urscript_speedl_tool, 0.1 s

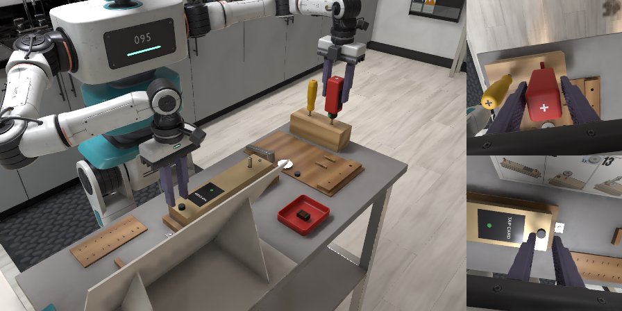R -145 598 726, 0 100 0, -71 0 -71, 28. L 300 524 1108, 1 100 0, 71 0 -71, 56. Base. Camera 696, -1 55 83, 100 2 0

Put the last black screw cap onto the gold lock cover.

speedl(in_tool([-0.106, 0.159, -0.066, 0.00, 0.00, 0.00]), a=5) # right
rq_move(175) # right
speedl(in_tool([-0.005, 0.004, -0.188, 0.00, 0.00, 0.00]), a=5) # left
rq_move(144) # left
set_base([0.000, 0.000, 0.00])
